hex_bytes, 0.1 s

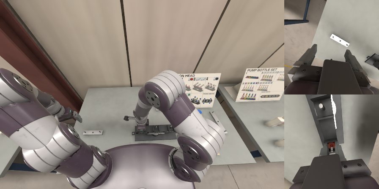R -5 691 259, 1 100 0, 4 0 -100, 23. L -428 596 259, 1 100 0, 94 -1 34, 94. Base. Camera 785, 0 78 63, 100 0 0

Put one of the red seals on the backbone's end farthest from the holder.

8008008008008008009AF800800800800800800000800800800
